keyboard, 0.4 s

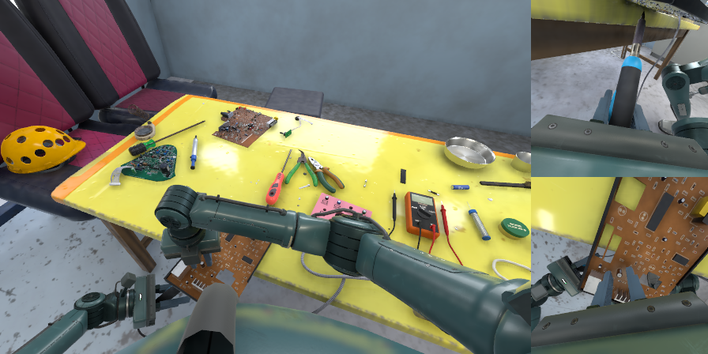R -151 539 258, 0 100 0, 99 0 16, 24. L -219 680 237, 89 34 30, 32 1 -95, 26. Base. Head -10 45. Camera 1165, 0 71 71, 100 0 0

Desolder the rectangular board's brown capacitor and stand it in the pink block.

R> f1 L> r4 w1 x26
